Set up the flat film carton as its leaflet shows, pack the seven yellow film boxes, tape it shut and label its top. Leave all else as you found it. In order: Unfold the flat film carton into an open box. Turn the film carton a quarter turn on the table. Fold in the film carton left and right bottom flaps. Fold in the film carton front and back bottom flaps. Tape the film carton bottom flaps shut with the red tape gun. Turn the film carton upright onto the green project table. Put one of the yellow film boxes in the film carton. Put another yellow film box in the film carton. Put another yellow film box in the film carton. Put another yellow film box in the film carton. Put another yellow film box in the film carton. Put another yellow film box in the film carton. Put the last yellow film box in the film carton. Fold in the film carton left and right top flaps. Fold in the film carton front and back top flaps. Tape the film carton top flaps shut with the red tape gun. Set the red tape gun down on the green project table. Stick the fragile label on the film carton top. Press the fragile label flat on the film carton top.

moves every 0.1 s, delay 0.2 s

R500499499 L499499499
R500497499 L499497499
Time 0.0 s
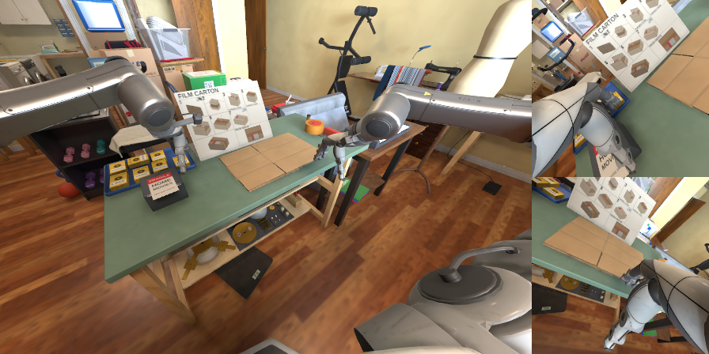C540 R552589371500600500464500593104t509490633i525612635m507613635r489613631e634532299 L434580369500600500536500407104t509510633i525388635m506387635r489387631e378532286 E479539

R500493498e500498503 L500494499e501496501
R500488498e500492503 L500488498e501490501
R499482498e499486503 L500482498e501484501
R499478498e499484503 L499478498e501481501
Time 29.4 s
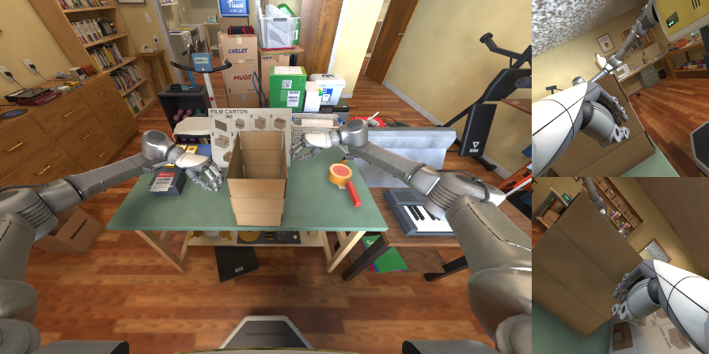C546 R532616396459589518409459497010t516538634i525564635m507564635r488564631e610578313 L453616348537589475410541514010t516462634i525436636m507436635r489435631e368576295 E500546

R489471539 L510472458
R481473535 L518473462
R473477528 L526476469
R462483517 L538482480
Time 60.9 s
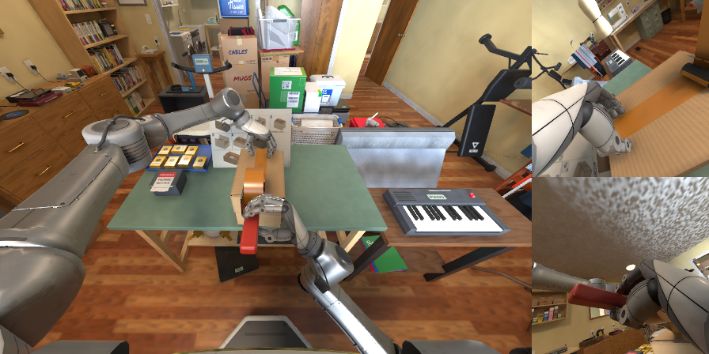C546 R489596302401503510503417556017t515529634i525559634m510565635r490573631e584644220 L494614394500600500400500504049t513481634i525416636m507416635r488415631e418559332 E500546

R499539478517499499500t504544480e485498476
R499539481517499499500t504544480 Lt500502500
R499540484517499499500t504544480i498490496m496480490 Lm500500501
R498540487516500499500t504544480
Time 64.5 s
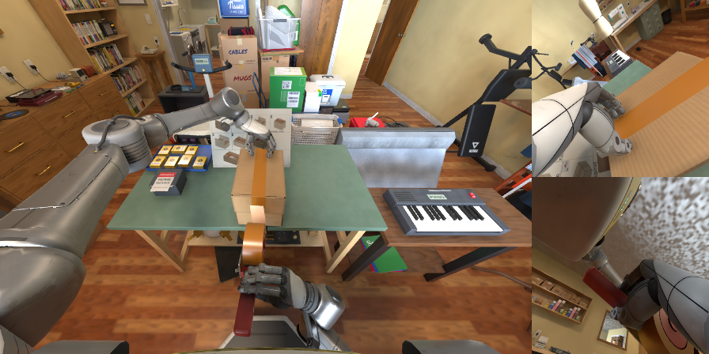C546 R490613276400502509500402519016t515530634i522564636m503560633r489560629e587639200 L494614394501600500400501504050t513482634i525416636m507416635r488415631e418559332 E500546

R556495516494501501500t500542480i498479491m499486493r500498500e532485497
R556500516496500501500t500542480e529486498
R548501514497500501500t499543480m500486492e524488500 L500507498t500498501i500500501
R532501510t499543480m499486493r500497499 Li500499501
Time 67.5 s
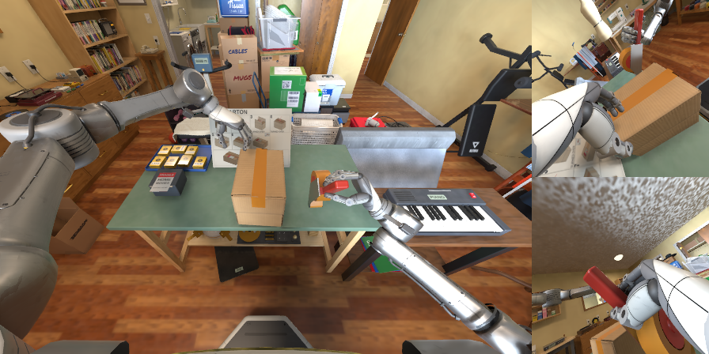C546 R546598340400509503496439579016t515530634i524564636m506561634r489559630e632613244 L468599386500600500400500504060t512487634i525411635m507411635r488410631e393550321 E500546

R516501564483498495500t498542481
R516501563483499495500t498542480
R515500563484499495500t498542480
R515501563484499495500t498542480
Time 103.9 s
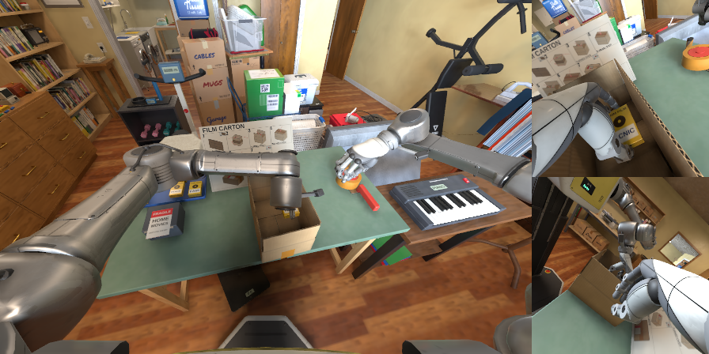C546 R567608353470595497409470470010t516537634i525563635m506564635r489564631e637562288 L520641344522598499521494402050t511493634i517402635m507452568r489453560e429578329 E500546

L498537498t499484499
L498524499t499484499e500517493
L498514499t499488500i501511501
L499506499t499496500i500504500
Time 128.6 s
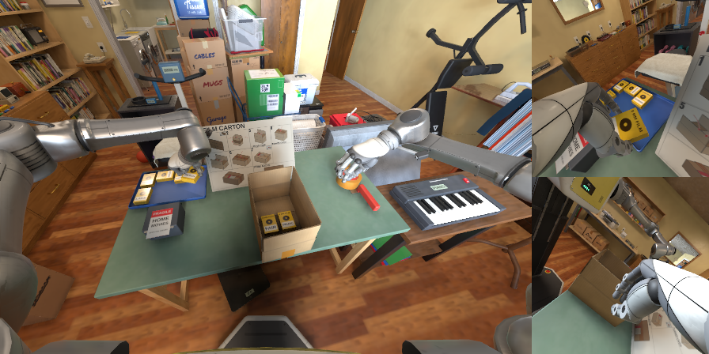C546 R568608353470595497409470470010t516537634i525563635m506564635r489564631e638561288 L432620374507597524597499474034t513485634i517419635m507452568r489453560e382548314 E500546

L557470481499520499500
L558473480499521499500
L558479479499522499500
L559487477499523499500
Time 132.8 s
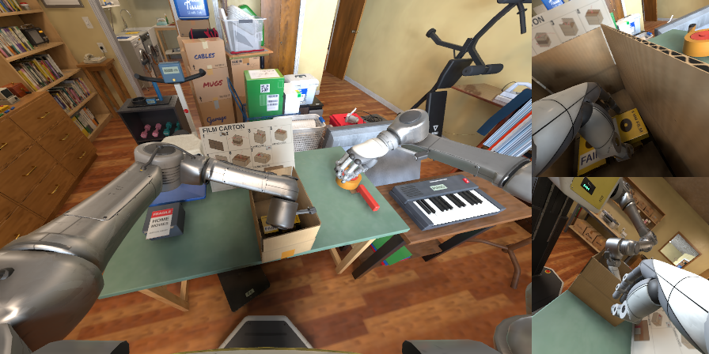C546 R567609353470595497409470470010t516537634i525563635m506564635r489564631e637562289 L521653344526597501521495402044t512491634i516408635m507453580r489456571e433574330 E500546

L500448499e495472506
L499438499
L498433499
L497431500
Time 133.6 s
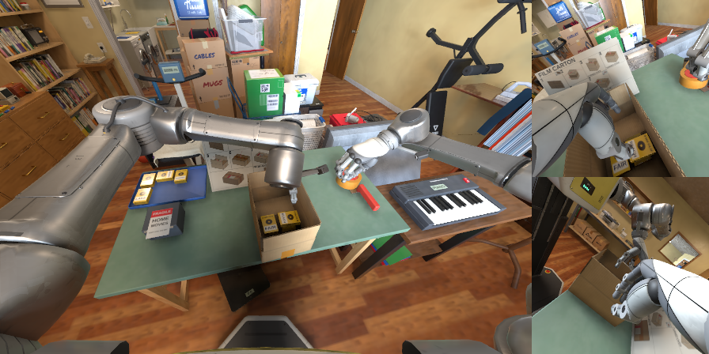C546 R567608353470595497409470470010t516537634i525563635m506564635r489564631e637561289 L517610345524597501521495402043t512490634i516409635m507453580r489456571e425545333 E500546

L435498516498501511500t500499500i500499500
L432501517498500512500t500499500
L432501517497500512500
L433501517498500512500
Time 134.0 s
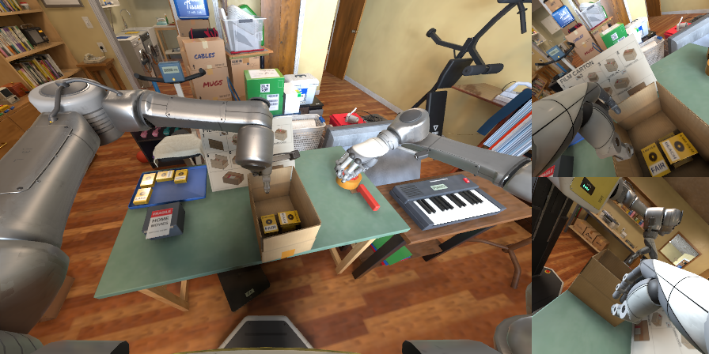C546 R567608353470595497409470470010t516537634i525563635m506564635r489564631e638561288 L492607351510600498521496402042t512490634i516410635m507453580r489456571e407538328 E500546

L434503518498500510500
L436507520499500508500
L438511523500500505500
L441515525
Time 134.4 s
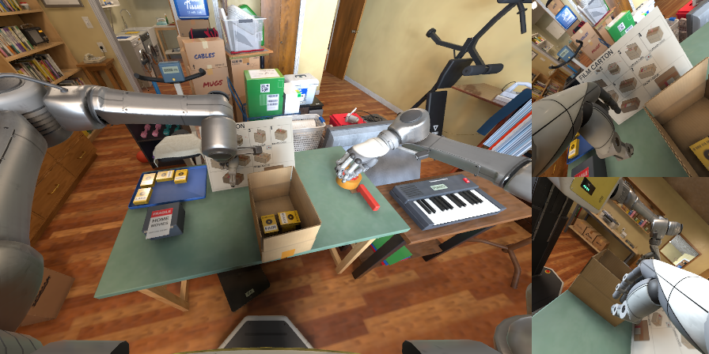C546 R568608353470595497409470470010t516537634i525563635m506564635r489564631e638561289 L464609360496600495521496402042t512490634i516409635m507453580r489456571e389535318 E500546

L442516527501501501500
L443517528
L443517528
L443517527
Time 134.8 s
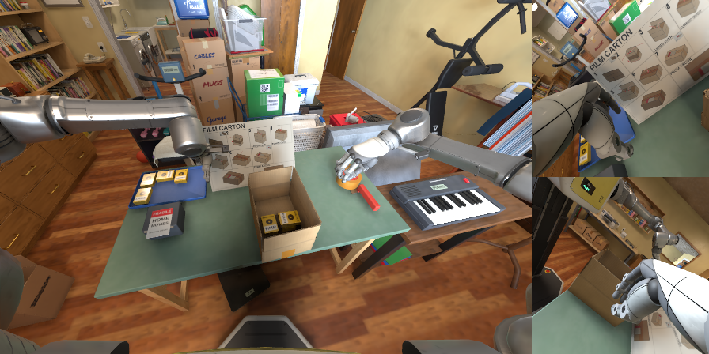C546 R568608353470595497409470470010t516537634i525563635m506564635r489564631e638561288 L441616371493600495520497402042t512490634i516409635m507453580r489456571e376537308 E500546

L443517527502500500500
L443517528
L444517528502501500500
L444517528
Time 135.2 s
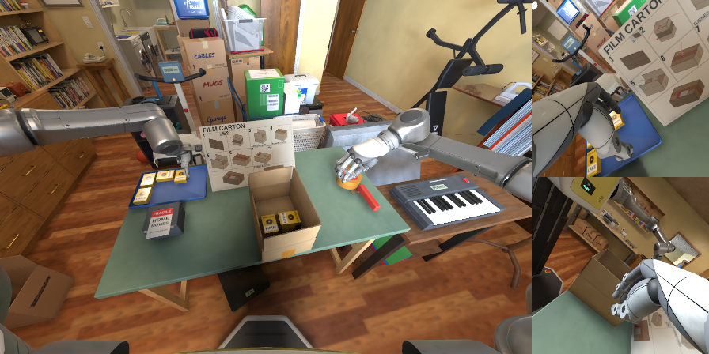C546 R568608353470595497409470470010t516537634i525563635m506564635r489564631e638561289 L417623383493600496520497402042t512490634i516409635m507453580r489456571e368541301 E500546

L444518528
L444518528502500500500
L445517528
L447516527502500500500
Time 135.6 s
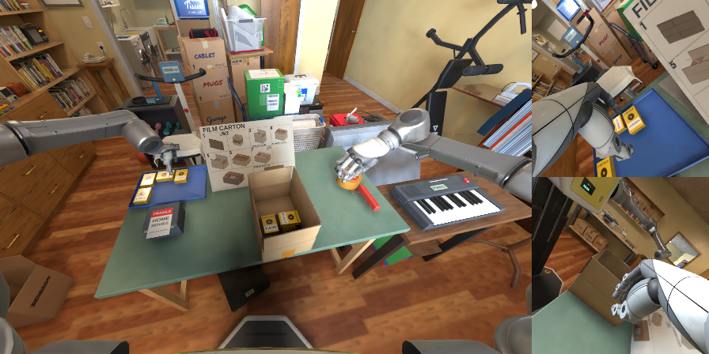C546 R568608353470595497409470470010t516537634i525563635m506564635r489564631e638561288 L394631395492600496519498402042t512490634i516409635m507453580r489456571e366546299 E500546

L454514523
L465511517502501500500
L479506511
L492502505502500500500
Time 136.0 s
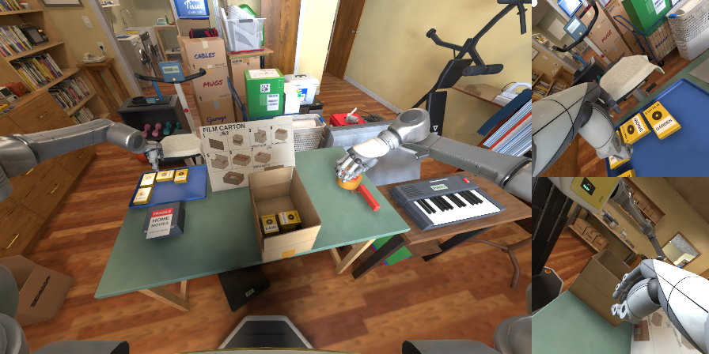C546 R568608353470595497409471470010t516537634i525563635m506564635r489564631e638561288 L374637404492600497518498402042t512490634i516409635m507453580r489456571e368555300 E500546

hold
hold
hold
hold
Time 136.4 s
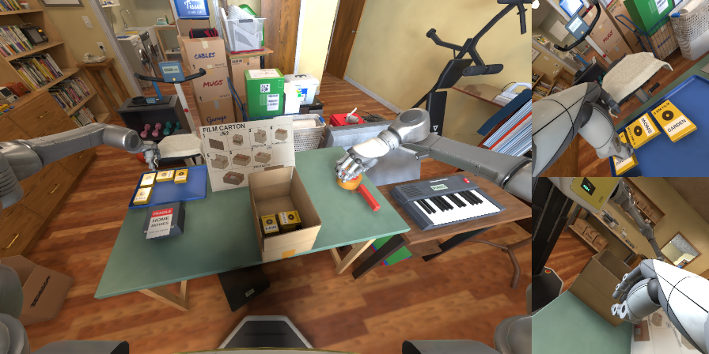C546 R568608353470595497409470470010t516537634i525563635m506564635r489564631e638561288 L372638406492600498518500402042t512490634i516409635m507453580r489456571e368557301 E500546

L502499499
L503499500
hold
hold
hold
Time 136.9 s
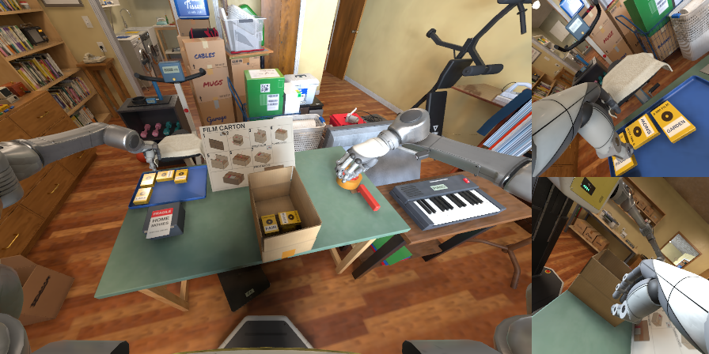C546 R568608353470595497409470470010t516537634i525563635m506564635r489564631e638561288 L373638406493600498518500402042t512490634i516409635m507453580r489456571e369557301 E500546

L501506500
L501515502
L500527504500501500500
L499533506
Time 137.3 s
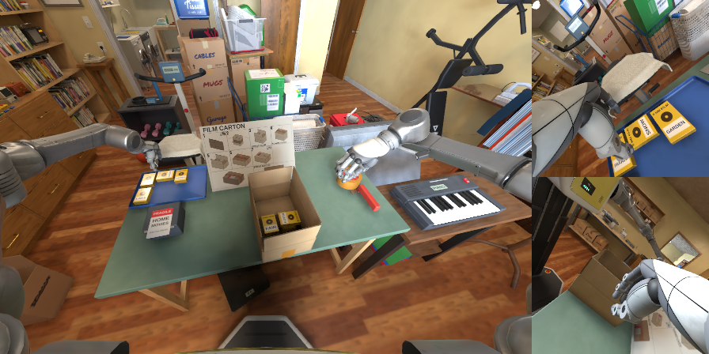C546 R568608353470595497409470470010t516537634i525563635m506564635r489564631e638561289 L373641407493600498518500402042t512490634i516409635m507453580r489456571e370559302 E500546

L500534504
L500529502
L500520499
L501512498
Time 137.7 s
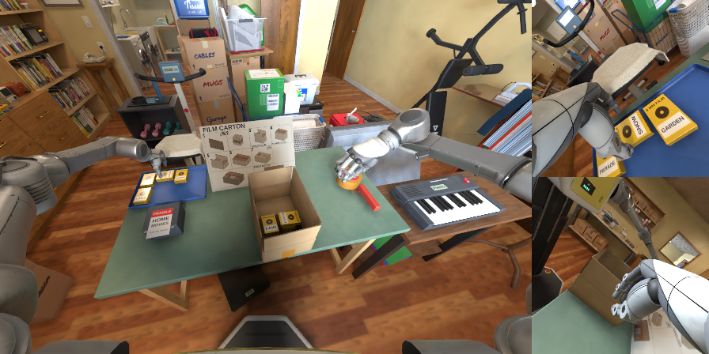C546 R568608353470595497409470470010t516537634i525563635m506564635r489564631e638561288 L373654409493600498517499401042t512490634i516409635m507453580r489456571e375569305 E500546

L501506496
L501503494
L501502493
L501504493
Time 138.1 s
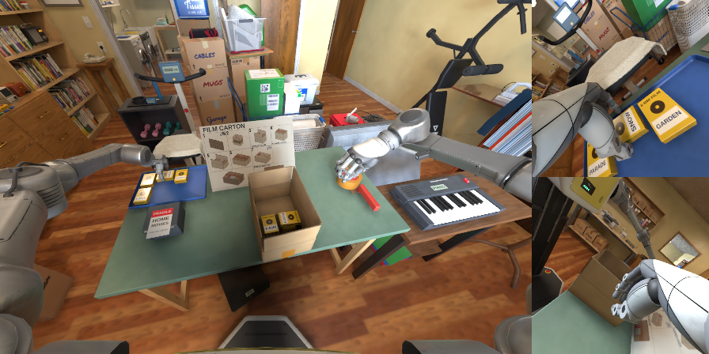C546 R568608353470595497409470470010t516537634i525563635m506564635r489564631e638561288 L373658408493600499517500401043t512490634i516408635m507453580r489456571e375571305 E500546

L501506493
L501507494i500504501
Lt500501500i501504501
L500507496t501498500i501507501
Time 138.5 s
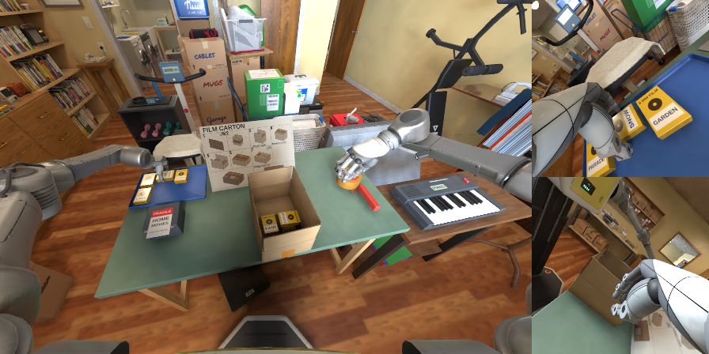C546 R568608354470595497409470470010t516537634i525563635m506564635r489564631e638562289 L373658407492600500517502402045t512490634i515404635m507453580r489456571e374571305 E500546

Li501505500
hold
Lt500498500i501505500
Lt500497500i501507501
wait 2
Lt500498500i501506500
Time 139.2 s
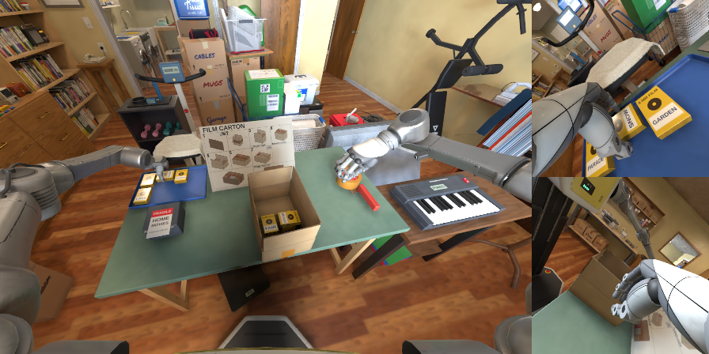C546 R568608354470595497409470470010t516537634i525563635m506564635r489564631e638562289 L373658408492600501517503402040t513486634i515405635m507453580r489456571e374571305 E500546

hold
hold
Li501507501
Li501508501
hold
Lt499504500i501506501
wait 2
Lt499503500i501505500
Lt499499500i501504501
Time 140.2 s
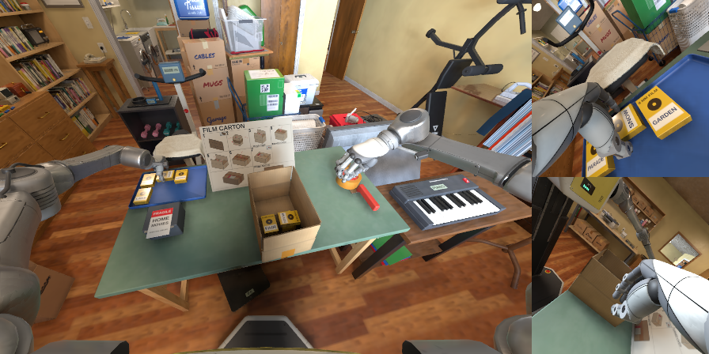C546 R568608354470595497409470470010t516537634i525563635m506564635r489564631e638562289 L373658408492600501517502402044t512489634i515404635m507453580r489456571e374571305 E500546

Lt500494499i501509500m500500498r500500498
Lt501488499i502514500m500500496r500500497
Lt500488499i502516500r500500497
Lt500490499i502518500m500500497r500500497
Lt500490499i501515499m500500497r500500497
Lt501488498m500500497r500500497
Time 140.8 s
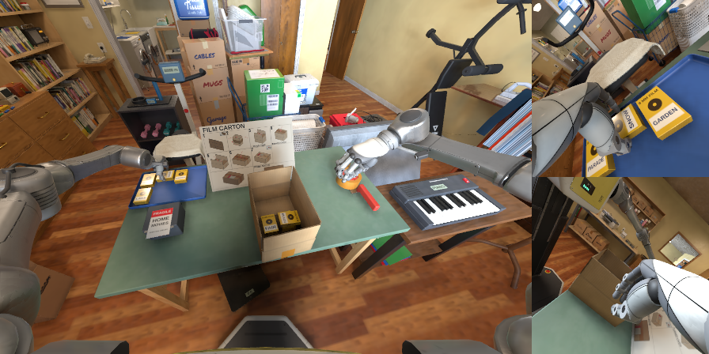C546 R568608354470595497409470470010t516537634i525563635m506564635r489564631e638562289 L373660407492600500517501401031t514480634i516412635m507453576r489456568e374571304 E500546

Lt501487498m500500497r500499497
Lt500487498m500500497r500499497
L500500498t500488498i501514499m500500497r500499497
L500497498t500488498m500500497r500499497
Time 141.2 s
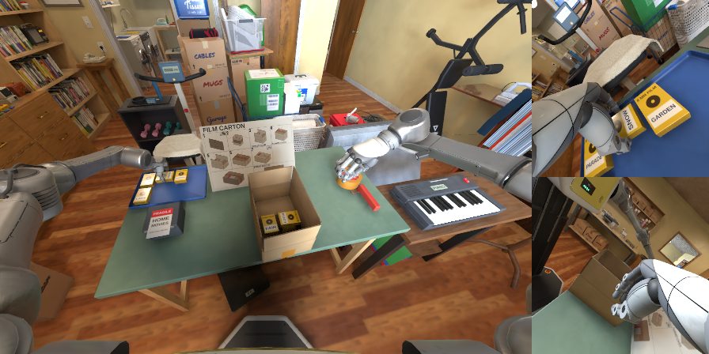C546 R568608353470595497409470470010t516537634i525563635m506564635r489564631e638561289 L373660407492600499517500401030t514479634i516412635m507453572r489456564e374571304 E500546

L500489498t500488498m500499498
L501478498t501488498m500499498r500499499
L501464498t501488498m500499499r500499499
L501457498t501487498m500499499
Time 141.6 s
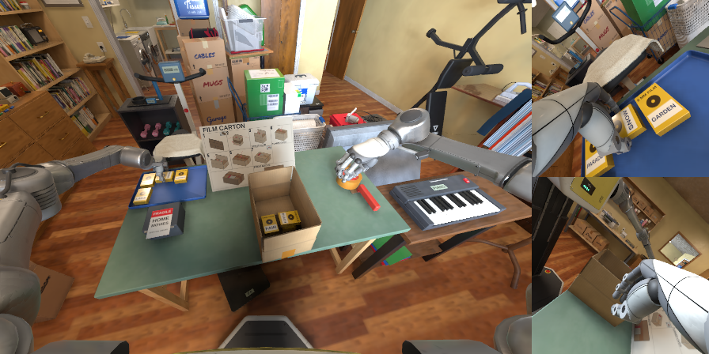C546 R568608353470595497409470470010t516537634i525563635m506564635r489564631e638561288 L373657406492600499517500401031t514480634i516413636m507453569r489454561e373568303 E500546

L500461499t501487498
L500471499t501487498
L501484499t501487498
Lt501487498
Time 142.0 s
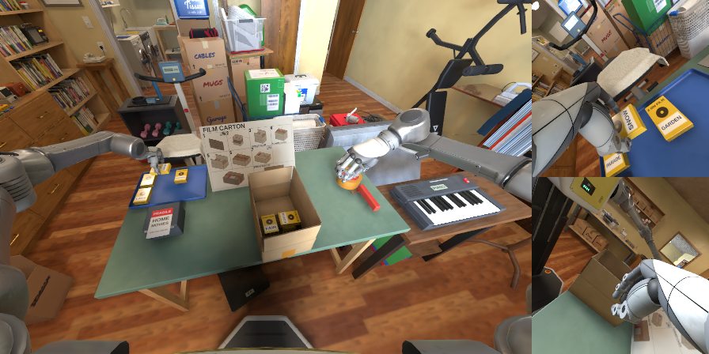C546 R568608353470595497409470470010t516537634i525563635m506564635r489564631e638561289 L373643406492600499517500402031t514480634i516413636m507451568r489454560e369559302 E500546

Lt501487498
hold
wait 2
L500498498
hold
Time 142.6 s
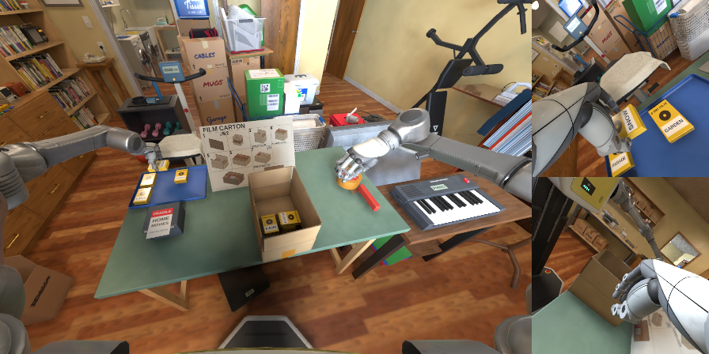C546 R568608353470595497409470470010t516537634i525563635m506564635r489564631e638561288 L373640406492600498517500402032t514480634i516413636m507451568r489454560e369558301 E500546

hold
L500499498
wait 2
L512494493
L525489487
L539482479
L550479473499500500500e497474499
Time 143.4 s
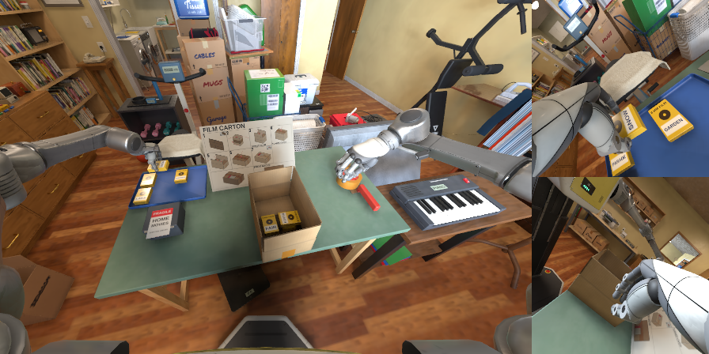C546 R568608353470595497409470470010t516537634i525563635m506564635r489564631e639561288 L376639404493600499517500401032t514480634i516413636m507451568r489454560e368555300 E500546

L556476471499499500500
L557477471
L556478470498499500500
L556477470
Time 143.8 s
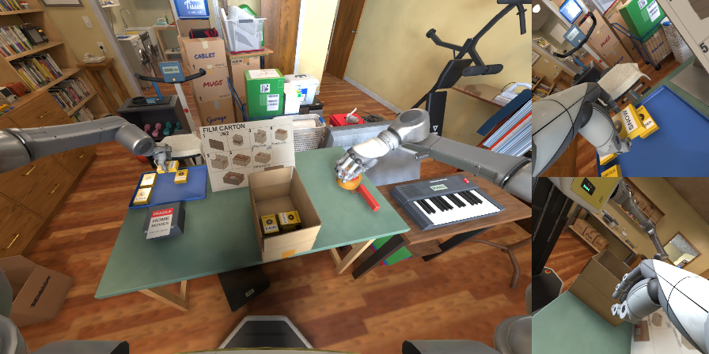C546 R568608353470595497409470470010t516537634i525563635m506564635r489564631e638562289 L396631394492600499518500402032t514480634i516413636m507451568r489454560e366545299 E500546

L556476470
L556477470498499499500
L557477470
L557477470498500500500
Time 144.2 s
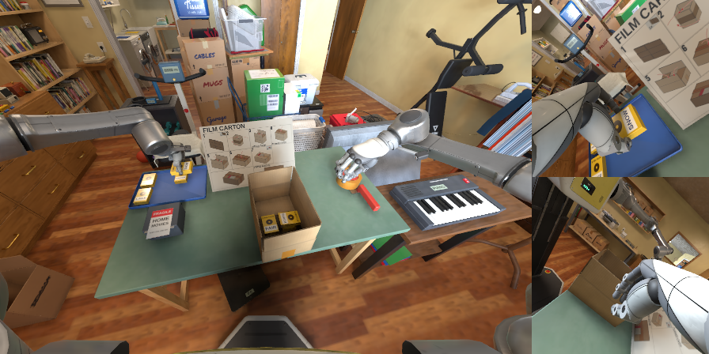C546 R568608353470595497409470470010t516537634i525563635m506564635r489564631e638562288 L418622382493600498519500402032t514480634i516413636m507451568r489454560e368540301 E500546

L557477470498500500500e525489523
L557477471498499500500
L557477470
L556478470
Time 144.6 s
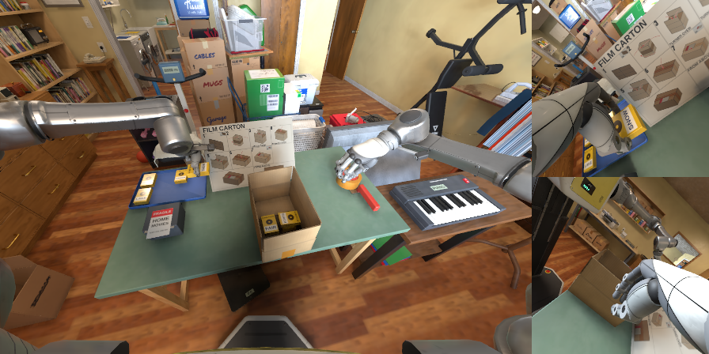C546 R568608353470595497409470470010t516537634i525563635m506564635r489564631e638562289 L441613371494600497520498402032t514480634i516413636m507451568r489454560e377535309 E500546

L556481469498500500500
L556485467498499500500
L556491465
L555496463499499500500
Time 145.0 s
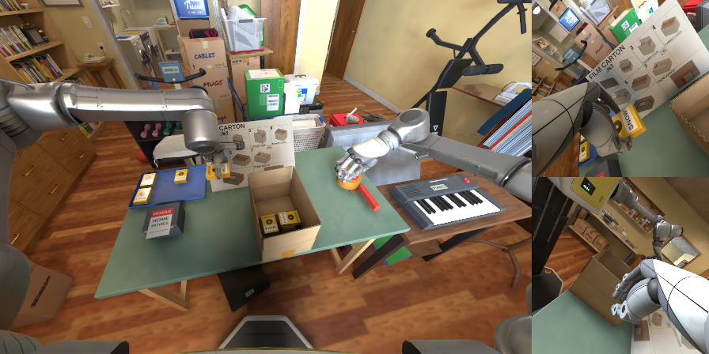C546 R568608353470595497409470470010t516537634i525563635m506564635r489564631e638561289 L464605359494600495521497402032t514480634i516413636m507451568r489454560e392532320 E500546

L555499463
L553500465498500500500
L547501475
L539505486
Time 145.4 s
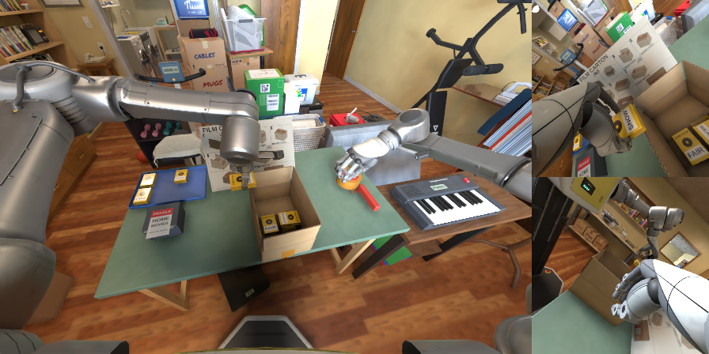C546 R568608353470595497409470470010t516537634i525563635m506564635r489564631e638561288 L487604344494600495522496403032t514480634i516413636m507451568r489454560e414533329 E500546

L525514495
L512526499
L503539500500499499500
L500549499
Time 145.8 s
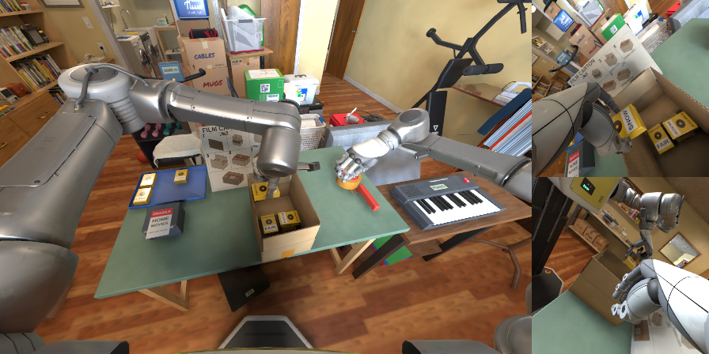C546 R567608353470595497409470470010t516537634i525563635m506564635r489564631e637561289 L501608339493600493522495403032t514480634i516413636m507451568r489454560e427537333 E500546

L499555499
L499558499
L499558499
L499556498
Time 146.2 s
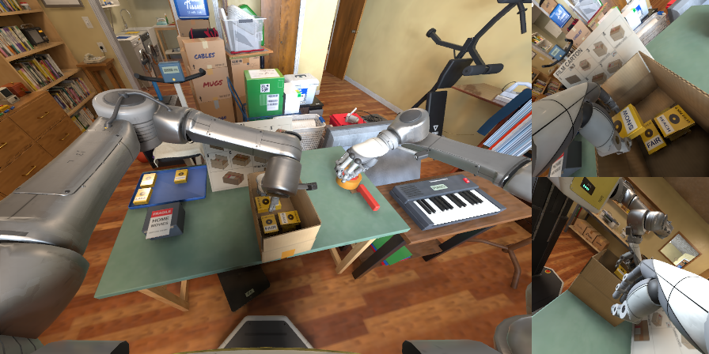C546 R567608353470595497409470470010t516537634i525563635m506564635r489564631e638561289 L502629339494600493523494403032t514480634i516413636m507451568r489454560e431551334 E500546

L498545498
L498533499
L499520499
L499513499t502490499i501510499
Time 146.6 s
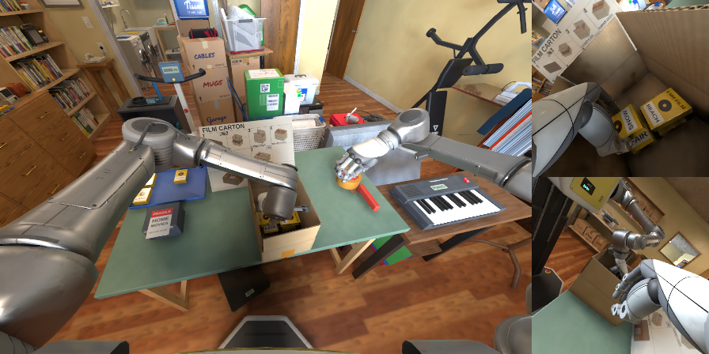C546 R567608353470595497409470470010t516537634i525563635m506564635r489564631e638561288 L502650339493600493523494403032t514480634i516413636m507451568r489454560e433563332 E500546

L499506499t500497500i500503500
Lt500501500i500499500
hold
Li500499500
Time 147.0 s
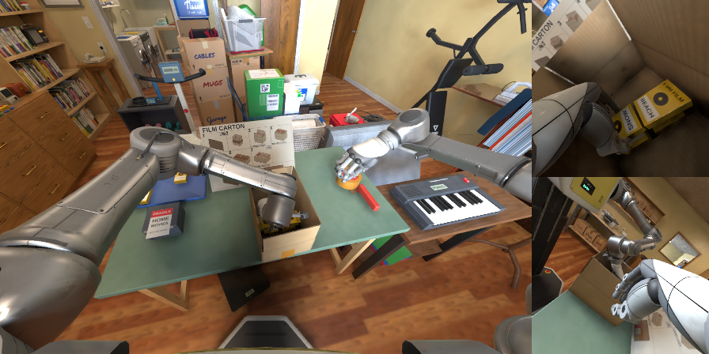C546 R567608353470595497409470470010t516537634i525563635m506564635r489564631e638561289 L502655339494600493523495403033t513481634i516412636m507451568r489454560e434566332 E500546

Lt500501500i500499500
Lt500503500i500497500
Lt498509500i500494500m500501504r500501503
Li501496500m500501506r500501506
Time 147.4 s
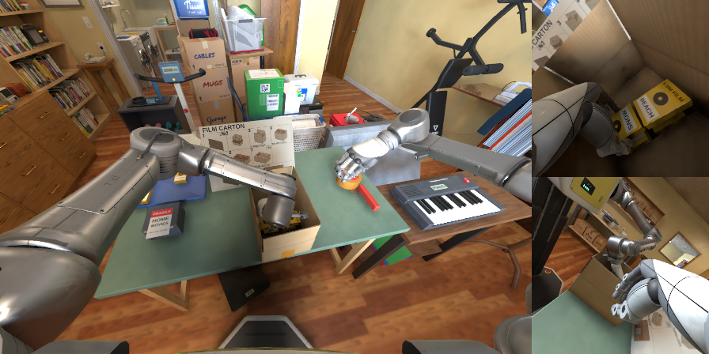C546 R567608353470595497409470470010t516537634i525563635m506564635r489564631e637561289 L502655339494600493523495403036t513483634i516410636m507451568r489454560e434566332 E500546

Lm500500506r500501506
Li500501500m500500507r500501506
Lm500500506r500501505
Lm500501505r500501504
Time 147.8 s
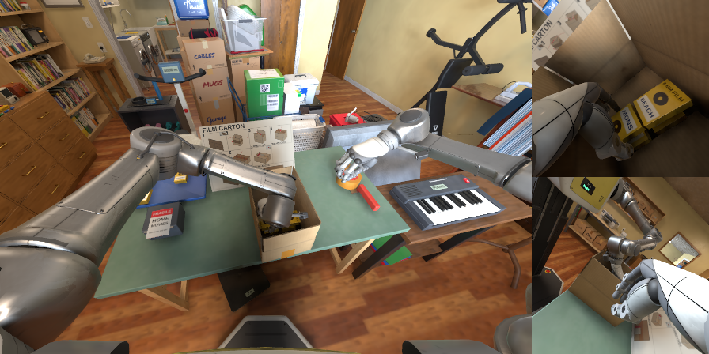C546 R567608353470595497409470470010t516537634i525563635m506564635r489564631e638561289 L502655339494600493523495403045t512491634i517406636m507452575r489455567e434566332 E500546

Li500501500
Lr500501501
hold
hold
L498499499
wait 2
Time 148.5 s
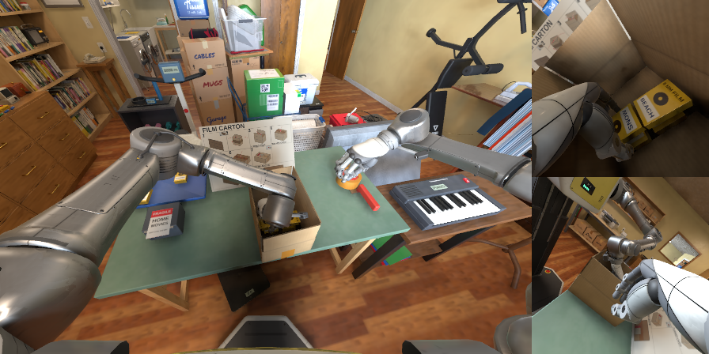C546 R567608353470595497409470470010t516537634i525563635m506564635r489564631e638561289 L502655339494600493523495403045t512491634i516407636m507453580r489457571e433566332 E500546

hold
L499492499
L499483499
L499468499
L499454499e493473503
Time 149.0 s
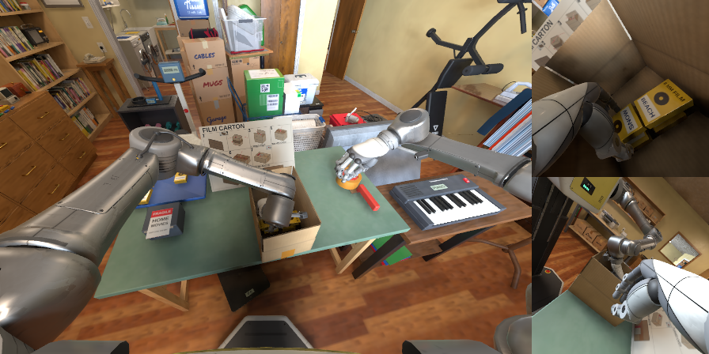C546 R567608353470595497409470470010t516537634i525563635m506564635r489564631e638561288 L502653339494600493523495403045t512491634i516407636m507453580r489457571e433564332 E500546

L499440499e491464503
L498433500e491459502
L498430500e491457499
L495433502500498500500i500501500e488459498
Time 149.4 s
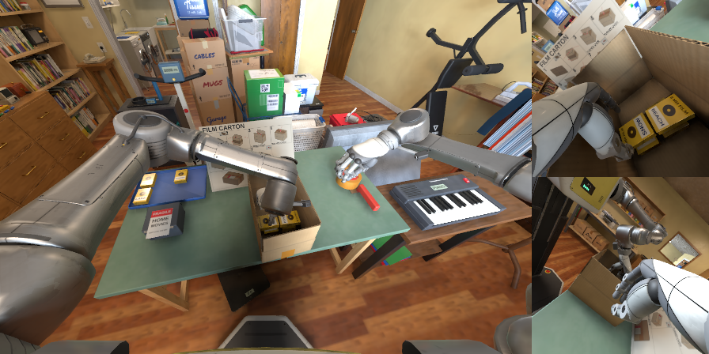C546 R567608353470595497409470470010t516537634i525563635m506564635r489564631e638561289 L501633339494600493523495403045t512491634i516407636m507453580r489457571e430549333 E500546

L482449508502494497500
L469466517504488494500t500495500i500506500m500500499r500500499
L456486524506483492500t500499500i500501500m500499500r500500501
L449495529507480490500t500497500i500503500r500499500
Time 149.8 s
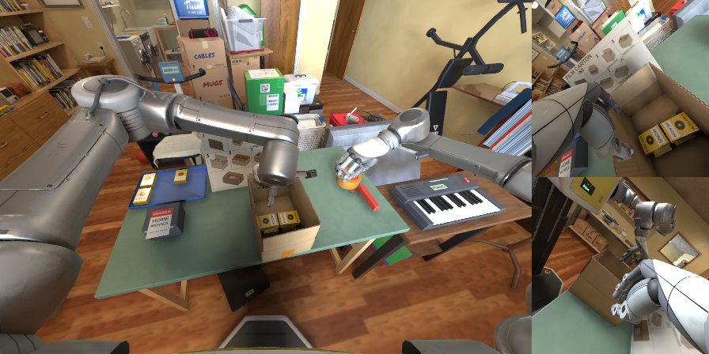C546 R567609353470595497409470470010t516537634i525563635m506564635r489564631e637562289 L497610342498600496528496404044t512491634i516408636m507453580r489457571e420537332 E500546

L446501530508479490500t500501500i500498500m500500501r500500501
L446502530509479490500i500498500
L445503529508480491500
L442505528506481493500
